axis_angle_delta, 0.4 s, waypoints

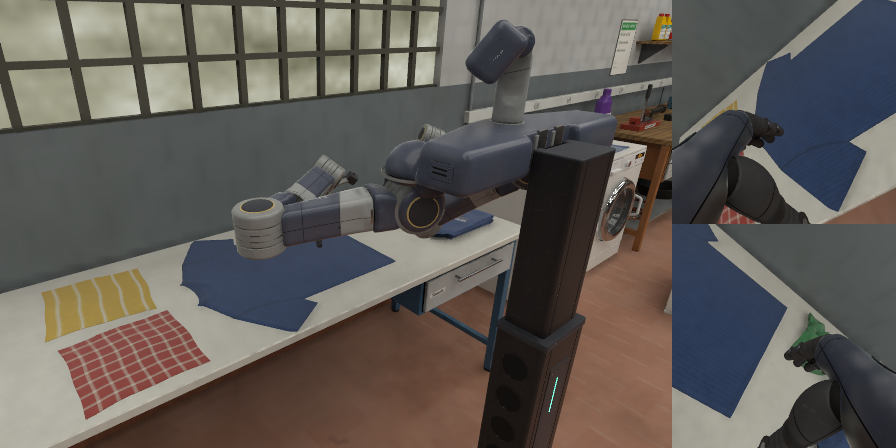R 549 -235 1089, 0 0 -100, 100 0 0, 96, tips 15 -12 123, 21 106 124, 4 106 125, -13 107 122, -28 104 102. L 450 215 1089, 0 0 -100, -100 0 0, 96, tips 15 12 123, 21 -106 124, 4 -106 125, -13 -107 122, -28 -104 102. Base. Camera -485 850 1611, 72 -57 -40, -62 -79 0

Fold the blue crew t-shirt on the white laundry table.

right position: 0.0 0.0 -10.1; rotation: 0.67 -0.73 0.15 0.1; thumb: 0.0 0.0 0.0
left position: 0.0 0.1 -10.1; rotation: 0.91 -0.19 0.38 0.1
base: 0.0 0.0 0.0
